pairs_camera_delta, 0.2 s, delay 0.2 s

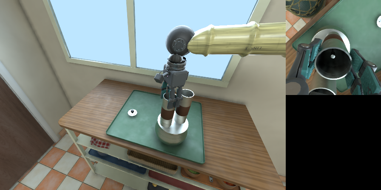R 113 18 517, 0 78 62, -28 -60 75, 56. Base. Camera 603, 0 -78 -62

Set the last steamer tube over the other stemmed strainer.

position x=+0 y=+2 z=+1 grip=+20 | base forward=+0 left=+0 turn_left=+0.0
